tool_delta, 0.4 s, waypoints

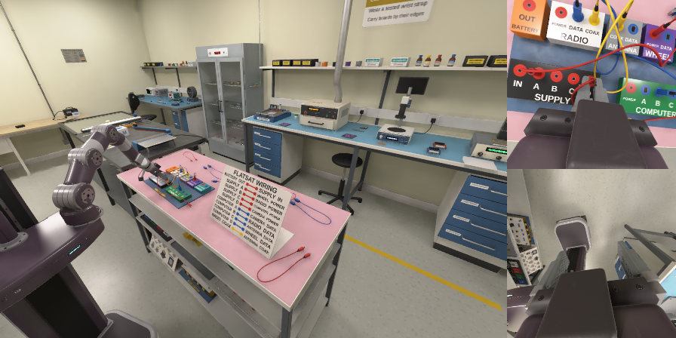R -651 556 170, 0 100 0, -34 0 -94, 94. L -622 702 1226, 39 82 41, 73 0 -68, 12. Base. Camera 773, -2 47 88, 100 3 0

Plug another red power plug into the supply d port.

R500500500 L494500508500500500488 B500500500
